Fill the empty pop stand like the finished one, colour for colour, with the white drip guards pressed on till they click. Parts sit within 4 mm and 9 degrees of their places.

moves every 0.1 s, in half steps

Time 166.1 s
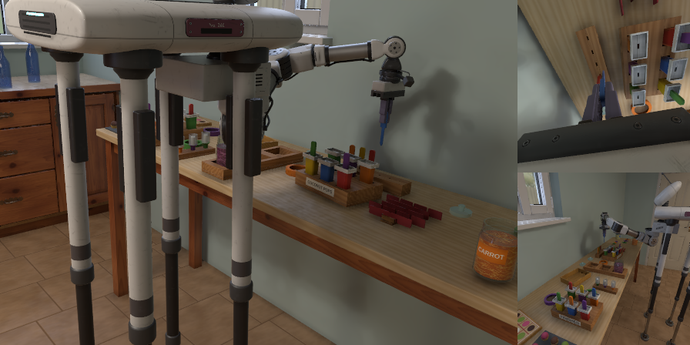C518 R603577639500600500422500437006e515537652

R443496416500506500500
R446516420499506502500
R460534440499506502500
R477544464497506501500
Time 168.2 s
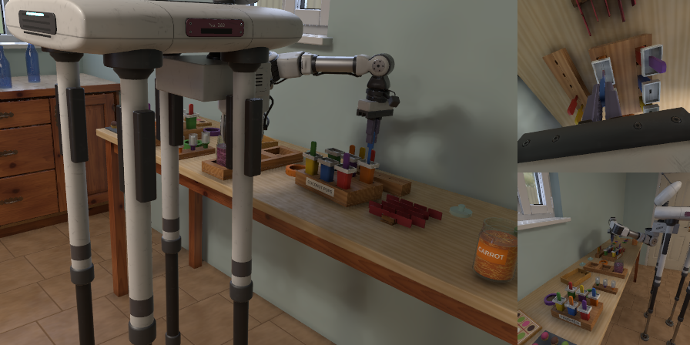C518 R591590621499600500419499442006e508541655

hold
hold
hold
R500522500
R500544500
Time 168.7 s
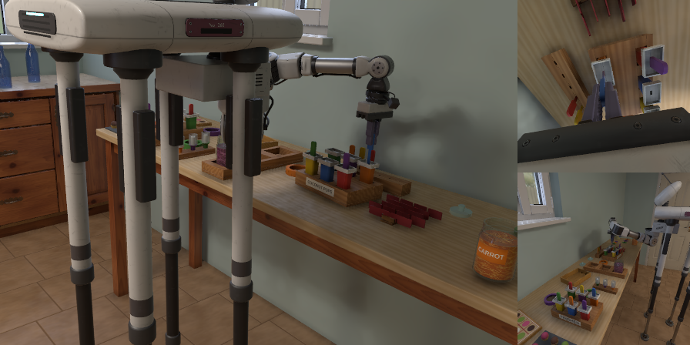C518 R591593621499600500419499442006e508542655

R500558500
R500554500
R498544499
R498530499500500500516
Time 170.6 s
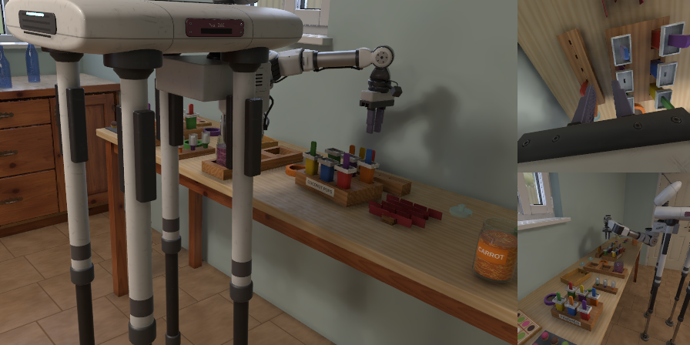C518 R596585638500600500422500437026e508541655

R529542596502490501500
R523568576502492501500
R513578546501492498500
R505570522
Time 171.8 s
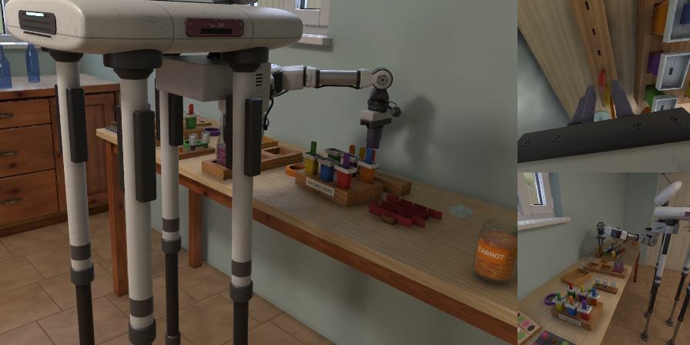C518 R601604654500600500427500432026e510552657

R500546500500498500500
R500538500
R500530500
R500516500
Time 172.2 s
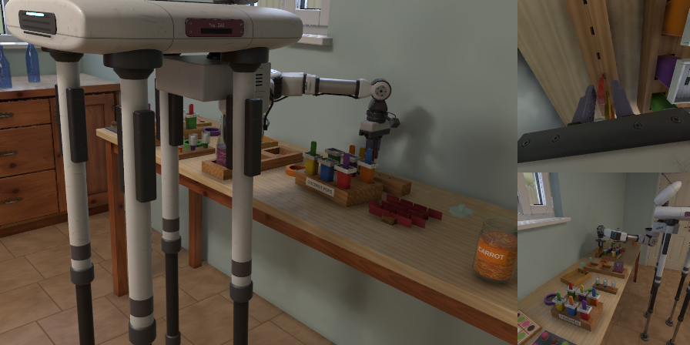C518 R601613654500600500427500431026e510555658

hold
hold
R500500500500500500474
hold
hold
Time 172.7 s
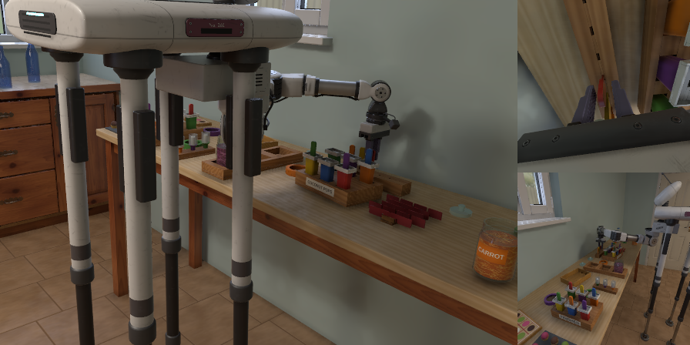C518 R601614654500600500427500431026e510556658

hold
hold
hold
hold
hold
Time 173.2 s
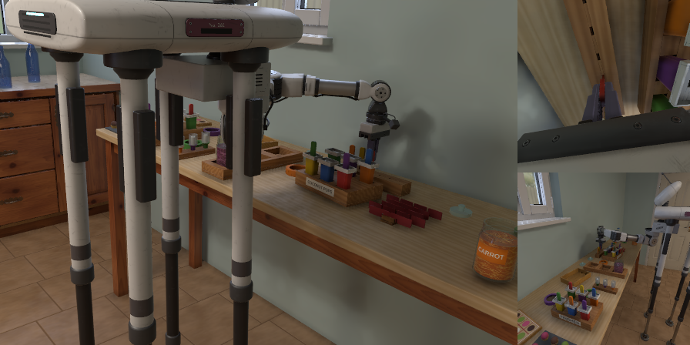C518 R601614654500600500427500431006e510556658

R500472500
R500442500
R502416501500502500500
R501410498500504500500
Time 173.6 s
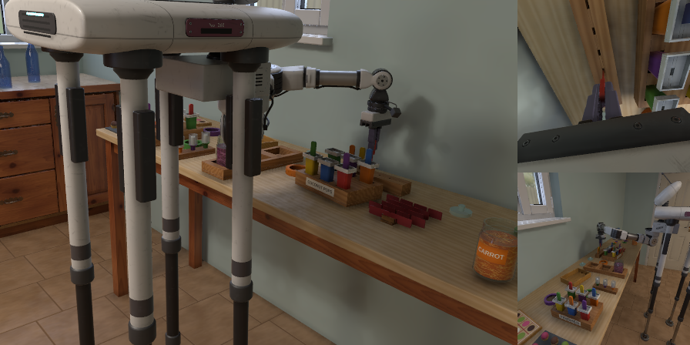C518 R601602654500600500427500432006e510551657

R496400498500504500500
R487396498499506502500
R468400498499508502500
R446414496500508500500
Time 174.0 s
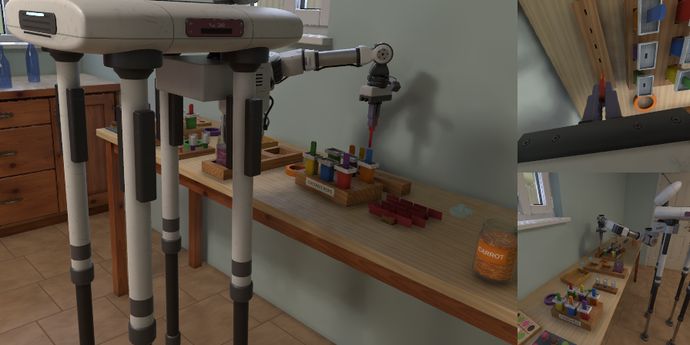C518 R597582653500600500423500436006e509542655

R419442494500508500500
R402470492499508502500
R395498491499508502500
R402518492499506502500
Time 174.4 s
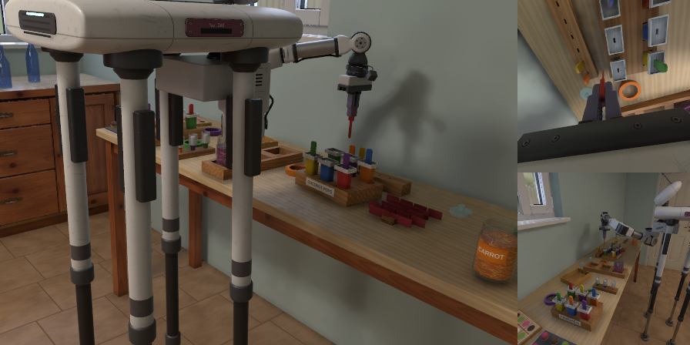C518 R580576652500600501420500439006e492538655

R427534493499506502500
R455544496
R481542497497504501500
R493532501
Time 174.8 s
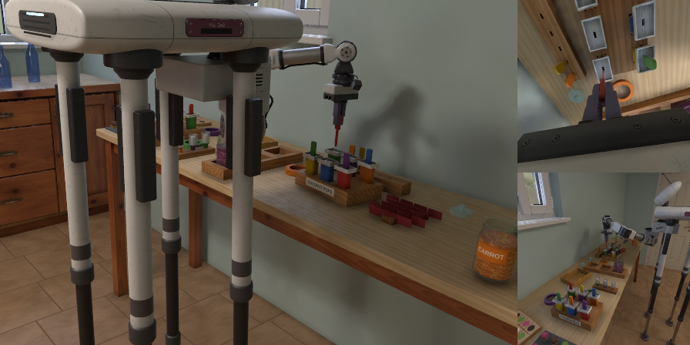C518 R569584651499600500418499442006e481542656

R500518500500500500500
R500508500
hold
hold
hold
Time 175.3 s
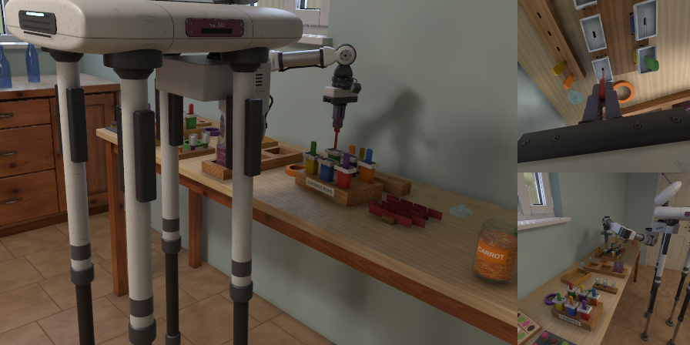C518 R569586652499600500419500442006e480544656

R502506501
R503510504
R503512504
R502512501
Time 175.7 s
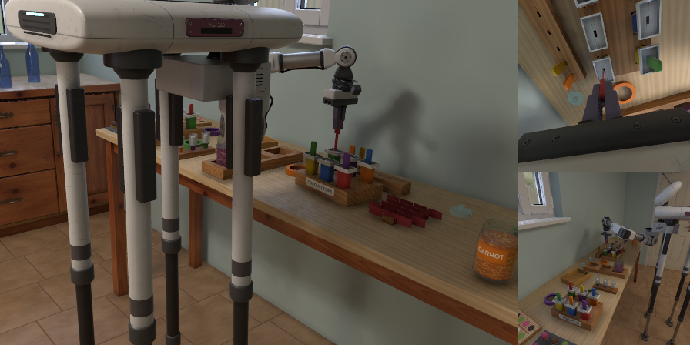C518 R570588652499600500419500442006e480544656

R500510500
R500510500
R500510500
R500510500
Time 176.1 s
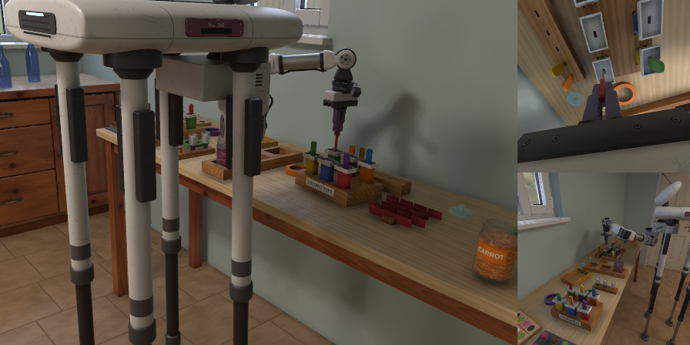C518 R570589652499600501419500442006e480545657

R500510500
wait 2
R500504500
R500496500
R500492500
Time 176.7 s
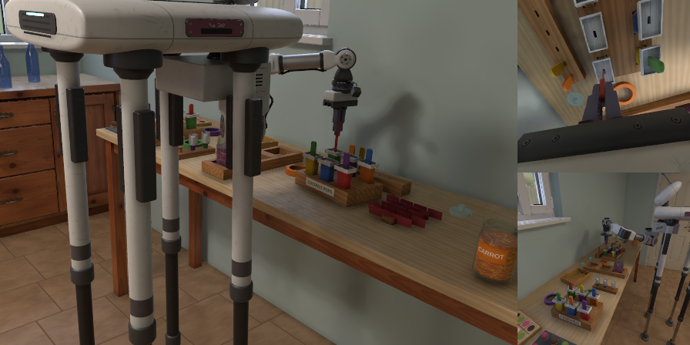C518 R570589652499600500419500442006e480545657

R498490499
R498492499
hold
R500502500
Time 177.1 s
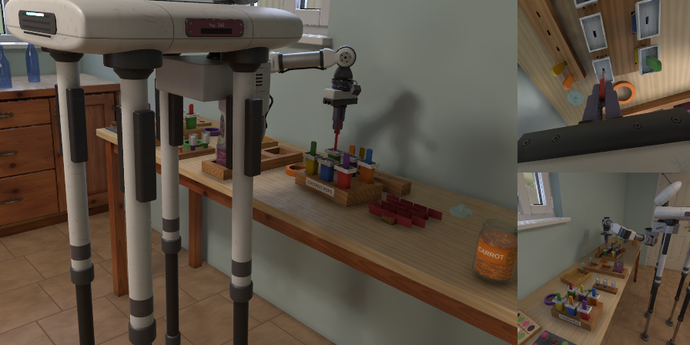C518 R569588652499600500419500442006e480544656

R500506500
R500510500
R500510500
R500512500
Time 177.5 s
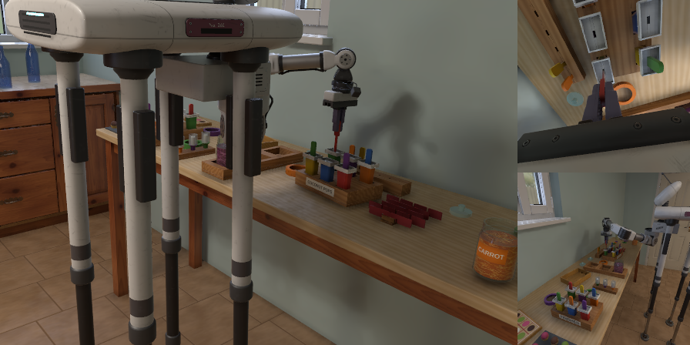C518 R569589652499600500419500442006e480545657

R500510500
hold
R500502500
hold
hold
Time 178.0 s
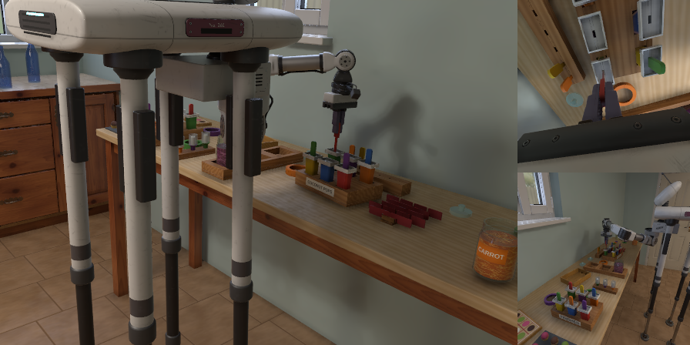C518 R569591652499600500419500442006e480546657

R500522500
R500546500
R498558499
R500554500
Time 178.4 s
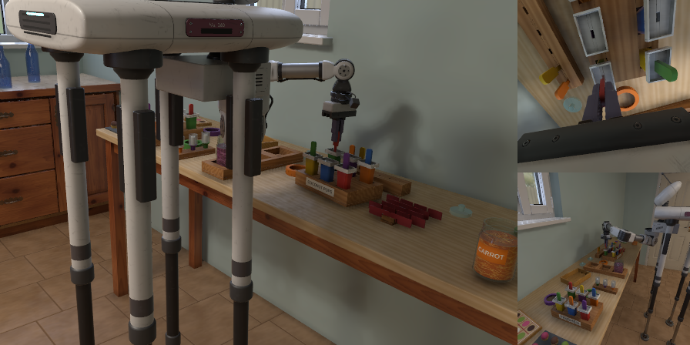C518 R569598652499600500419500442006e480549658

R500542500
R500532500500500500516
hold
R500506500
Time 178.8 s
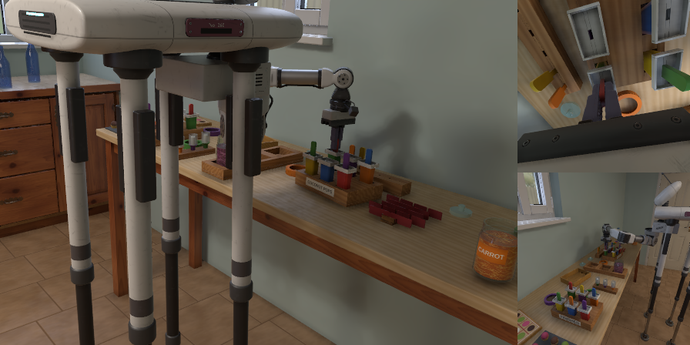C518 R569604652499600500419500442006e479552658

hold
hold
hold
hold
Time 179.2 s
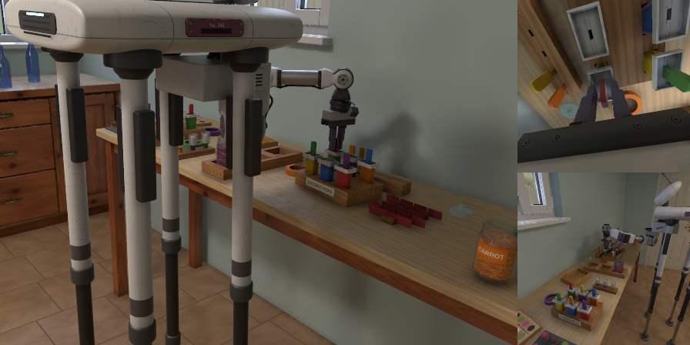C518 R569605652499600500419500442022e479552658

hold
hold
hold
hold
R500472500
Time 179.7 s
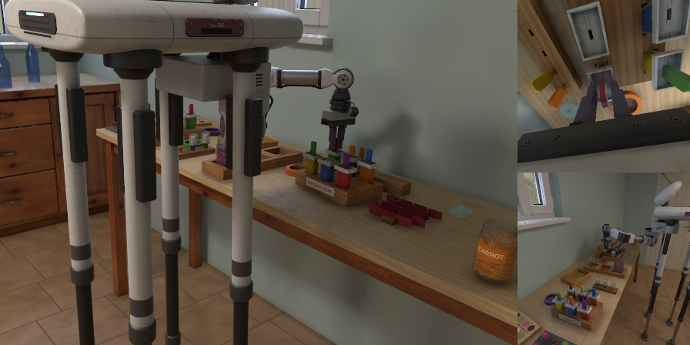C518 R569605652499600500419500442022e479552658

R500444500500500500504
R505424503500498500500
R515424505500496500500
R543436517500494500500
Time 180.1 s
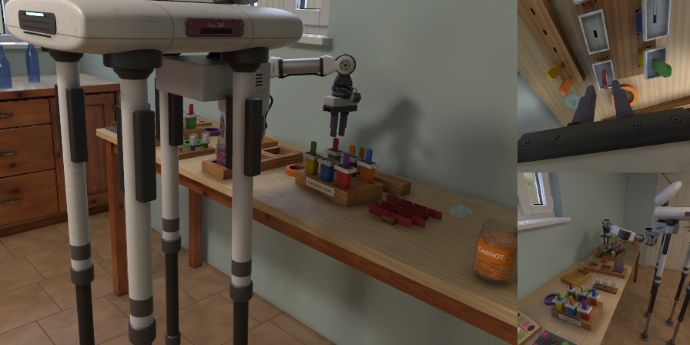C518 R571591652499600500419500441026e481546657

R571456528500492500500
R590484535501490498500
R592510536501490498500
R575544530501490498500
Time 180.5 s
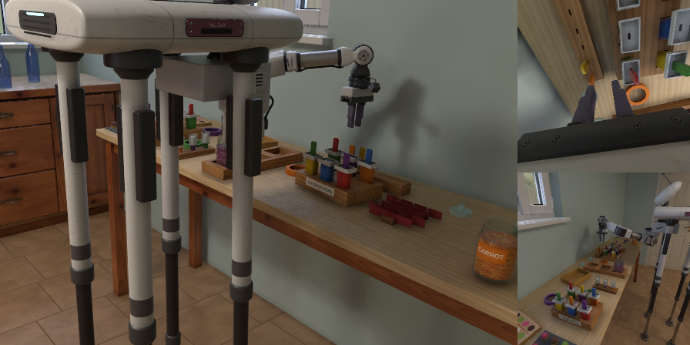C518 R586587658500600500423500436026e497544657

R554570522500492500500
R531576513502494501500
R515562505503494499500
R504536502501496498500
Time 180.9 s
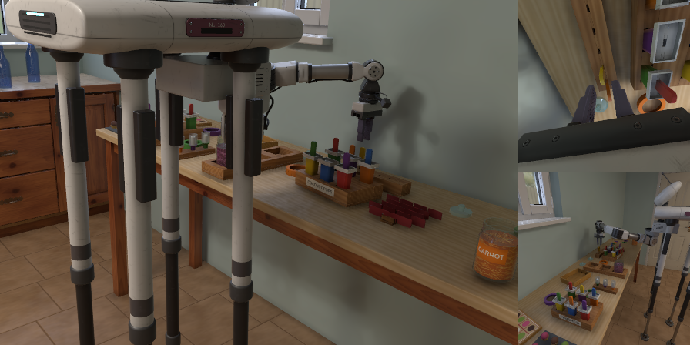C518 R594600661499600500427500432026e504550658

R498514499
hold
R500500500
hold
R500510500
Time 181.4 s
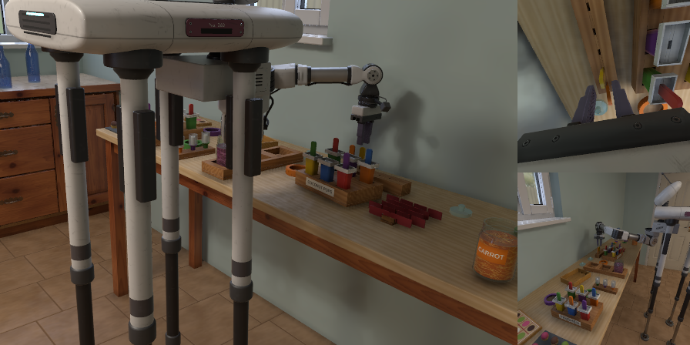C518 R594602661500600500427500432026e504551658

R502528501
R501542503
R499548502
R500542500
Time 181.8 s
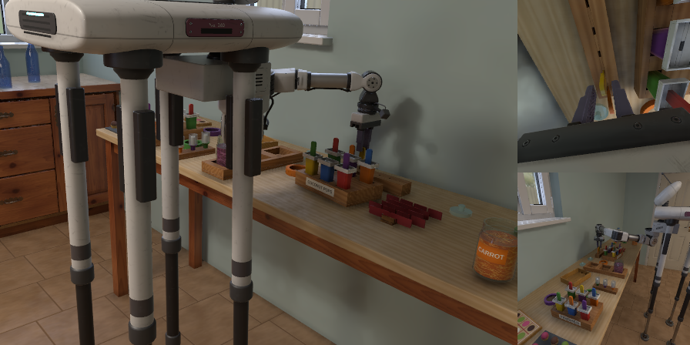C518 R594609662500600500427500432026e503554659

R500536500
R500524500
hold
hold
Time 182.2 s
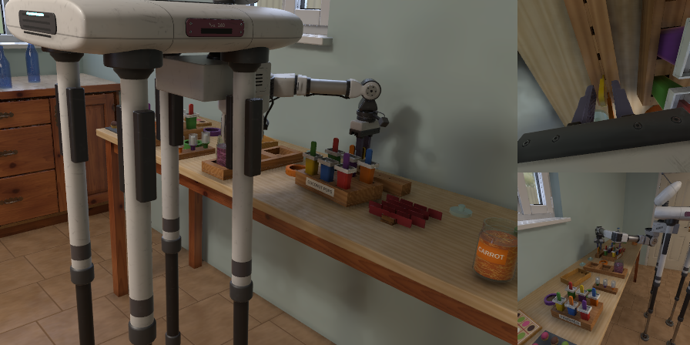C518 R594614661500600500427500432026e503556659

hold
R500500500500500500474
hold
hold
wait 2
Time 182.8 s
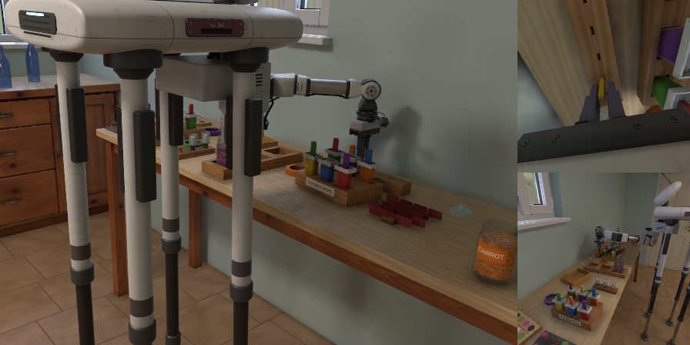C518 R594614661500600500427500432013e503556659

hold
hold
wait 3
R500472500
R500444500
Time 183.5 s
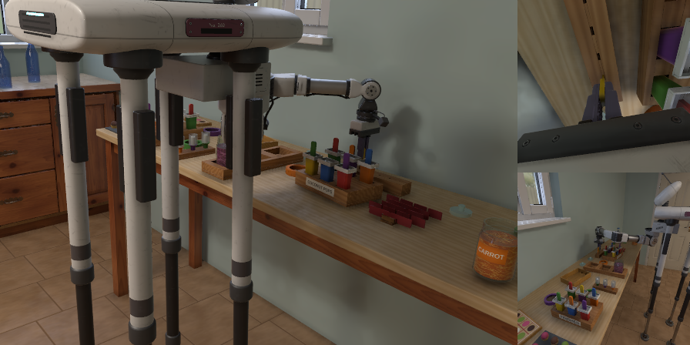C518 R594613661500600500427500432006e503556659

R500420500500502500500
R501414498
R501404498500504500500
R497398492500506500500
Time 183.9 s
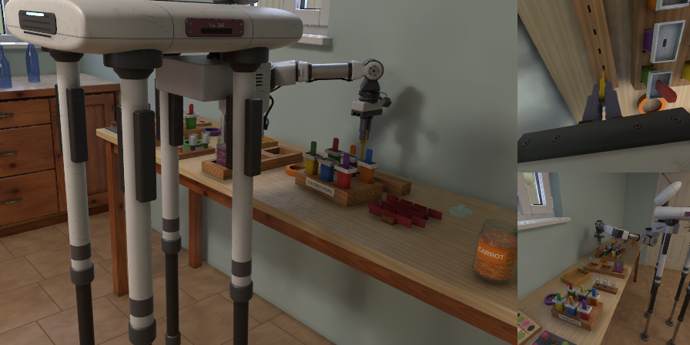C518 R594595661500600500426500433006e504547657

R489398477500508500500
R477410460500508500500
R465436439500508500500
R455466423499508502500
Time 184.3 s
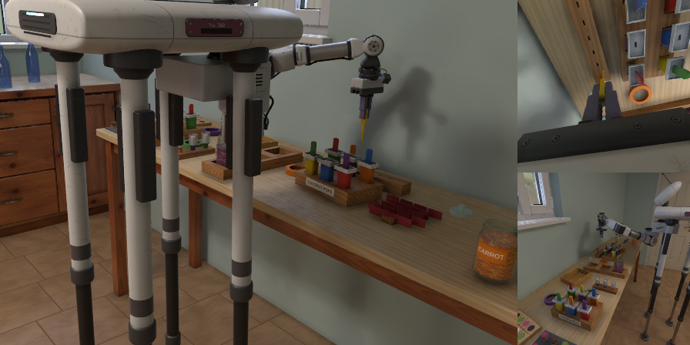C518 R590577654501600500422501437006e501539655

R451496414499508502500
R454518417499508502500e464508505
R467534439
R482542464497504501500
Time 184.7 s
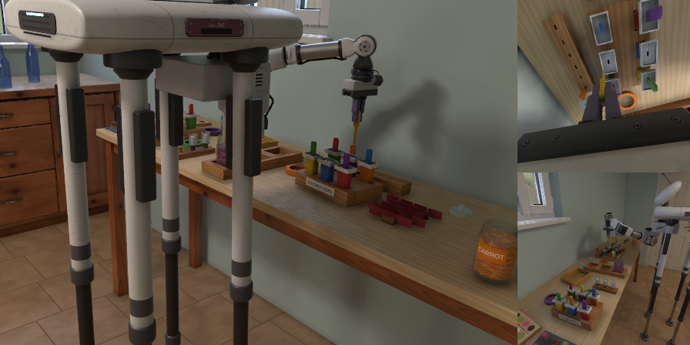C518 R581579638500600501419501441006e494539655

R491540487
R497532496
R500520500
hold
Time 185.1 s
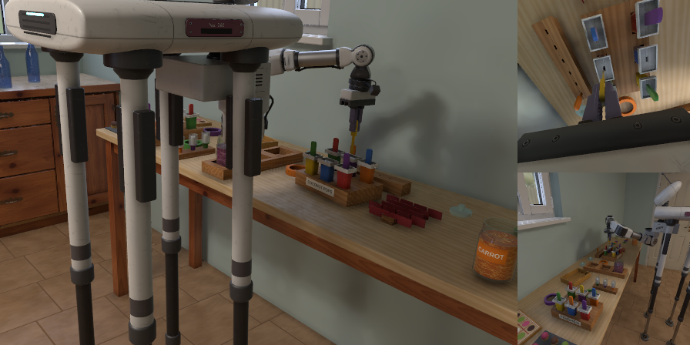C518 R580585637500600500419500442006e493542656

R500502500
hold
hold
R499506497
R498512495500502500500
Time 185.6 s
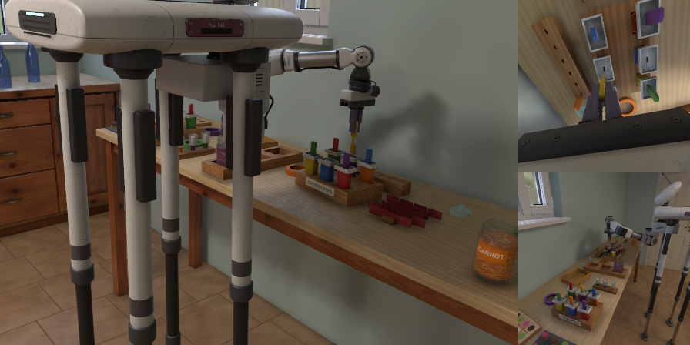C518 R580586637500600500419500442006e493542656

R497514496
R498510499
R499510502
R500510500
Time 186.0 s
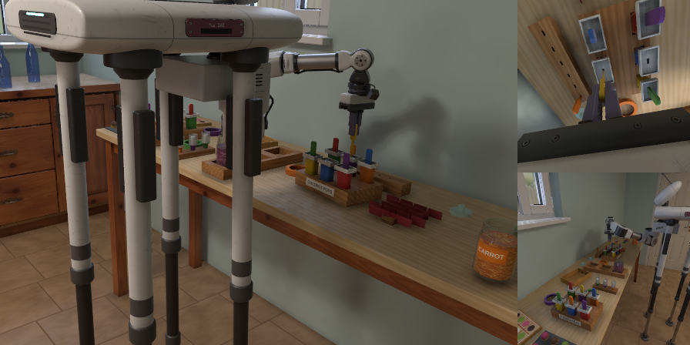C518 R580588636500600500418500443006e493543657

R500510500
R500510500
hold
hold
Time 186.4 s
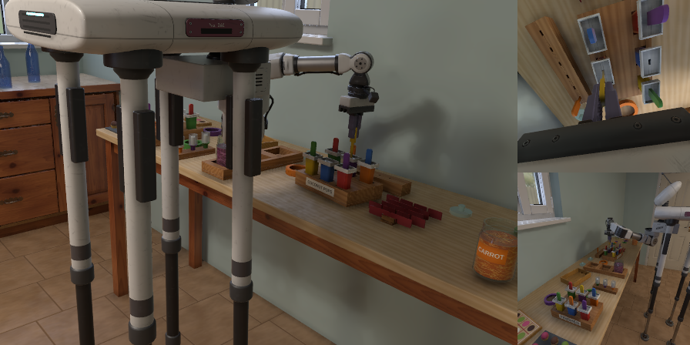C518 R580590636500600500418500443006e493544657

hold
R500522500
R500546500
R500558500
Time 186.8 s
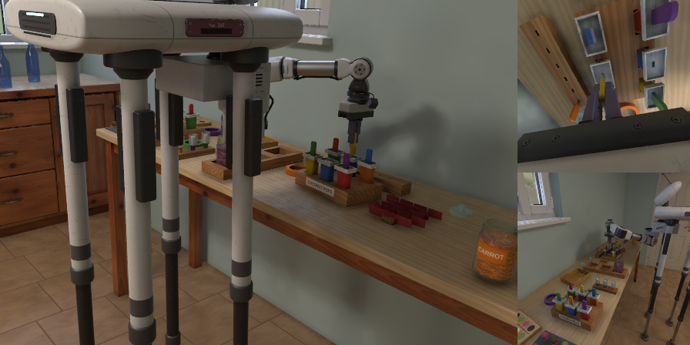C518 R580596636500600500418500443006e492546658

R500554500
R500542500
R500530500500500500516
R500516500
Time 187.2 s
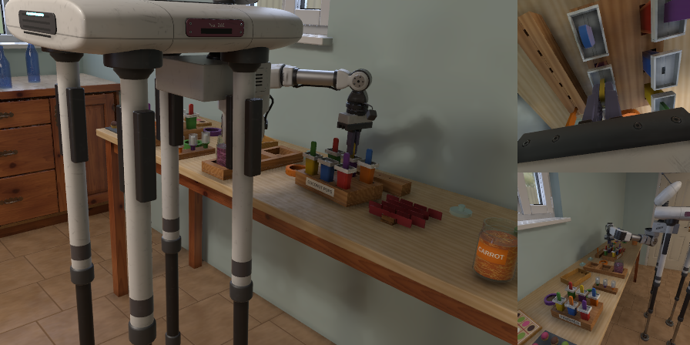C518 R580603636500600500418500442006e492550659

hold
R500502500
hold
hold
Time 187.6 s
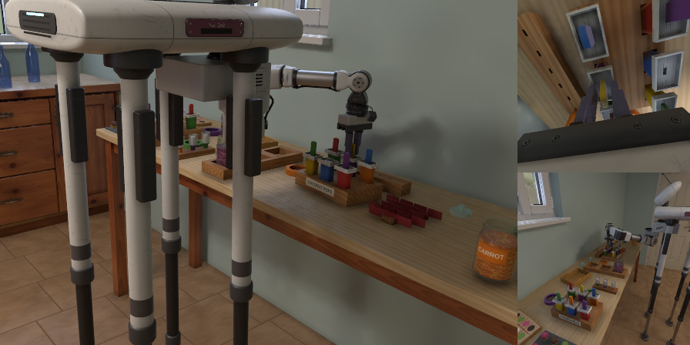C518 R580604636500600500418500442022e492550659

hold
hold
R500470500
R501438503500500500504
R503416512501498498500
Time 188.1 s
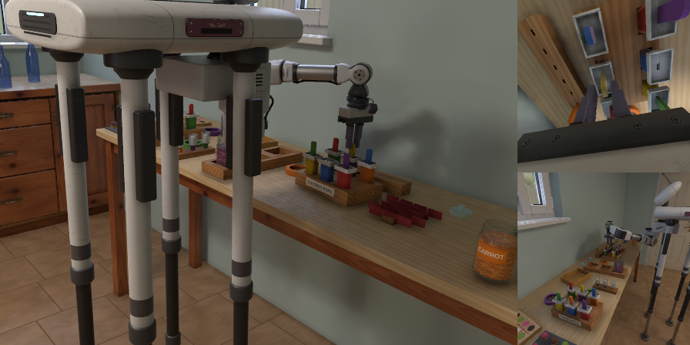C518 R580597637500600500418500442022e492548658

R507418528500496500500
R513438560500492500500
R521462588500490500500
R525490608502490501500
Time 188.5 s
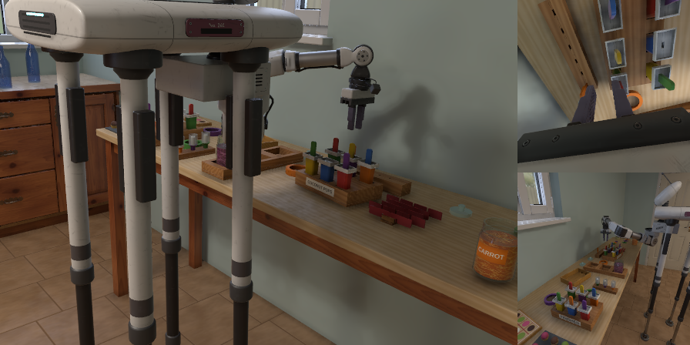C518 R582586647500600500421500439026e493543657

R525510608502492501500
R521542595502492501500
R515568574500490500500
R509576545501492498500
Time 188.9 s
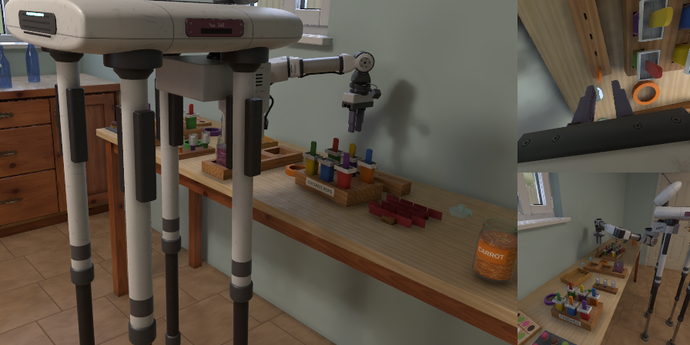C518 R587595667499600499426499433026e498547658

R506568521503494499500
R502540505
R500516500
R500502500
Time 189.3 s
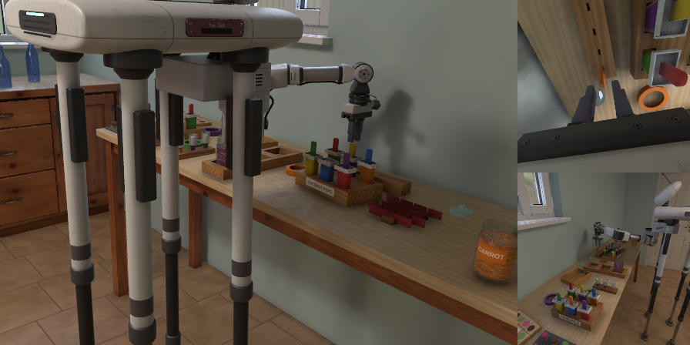C518 R587602669500600501427500432026e498551659

hold
hold
R499520502
R501538503
R501550503
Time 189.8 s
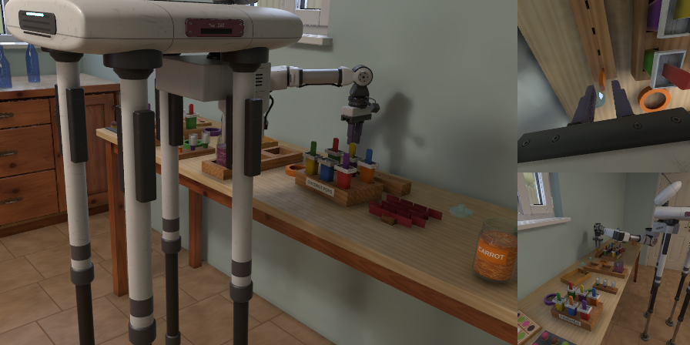C518 R587605669500600501427500432026e497553659

R500546500
R498540499
R500530500
R500518500
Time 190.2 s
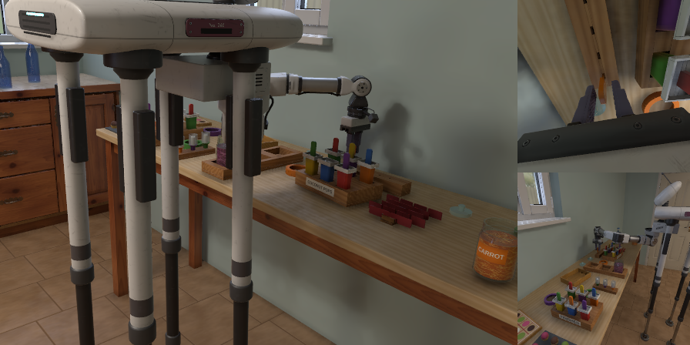C518 R588613669500600501427500432026e497557660

hold
hold
R500500500500500500474
hold
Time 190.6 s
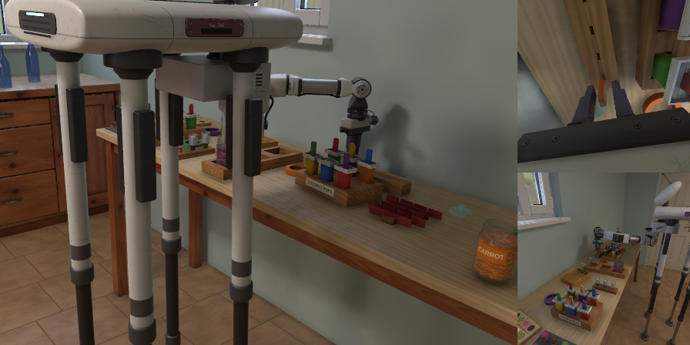C518 R587614669500600501427500432024e497558660

hold
hold
hold
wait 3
R500470500
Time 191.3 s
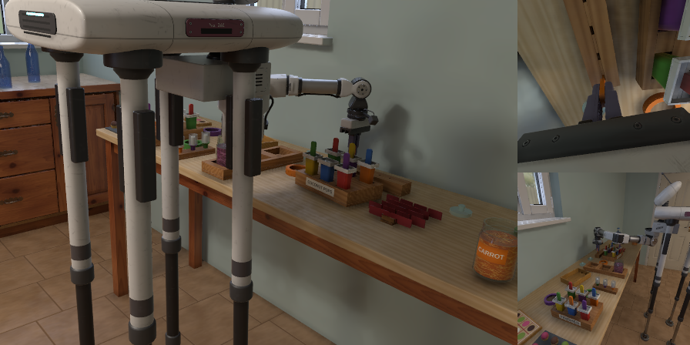C518 R588614669500600501427500432006e497558660

R500438500
R500410500
R501404498500502500500
R499394497
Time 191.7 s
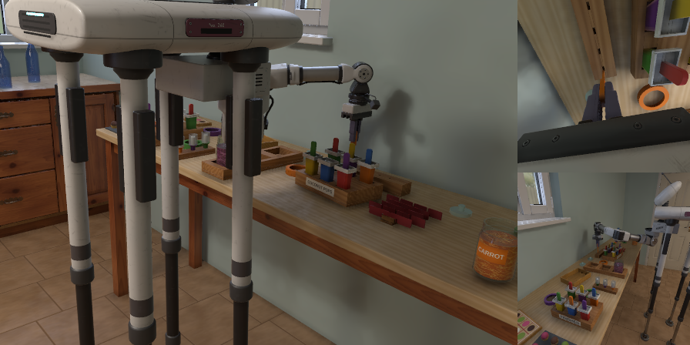C518 R588599669500600501427500432006e498550659

R495390491500504500500
R486392473500506500500
R475406452500506500500
R459432429499506502500
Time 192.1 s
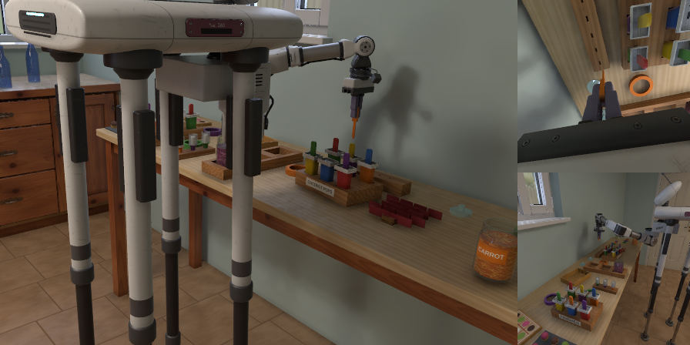C518 R585578664500600501424501435006e496540656

R448458415497506501500
R442482405497506501500
R442496400
R441504398499504502500
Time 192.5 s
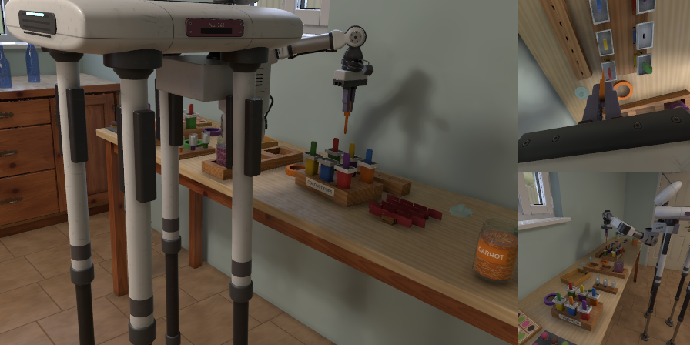C518 R575572648500600501422501438006e486536654

R440508399499504502500
R443520403497506501500
R447536412497506501500
R464552438
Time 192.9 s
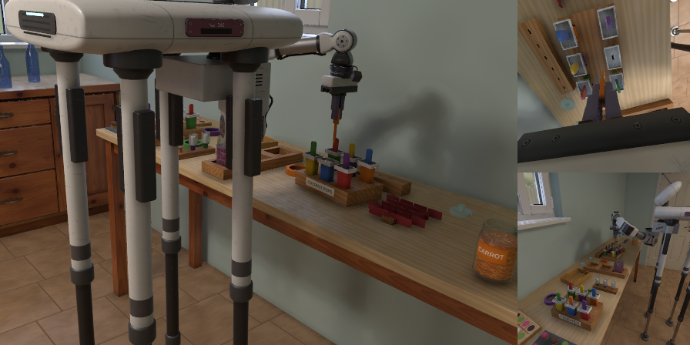C518 R562575627500600501419500441006e478535653

R480556464498504499500
R492550485
R497536496
R500520500
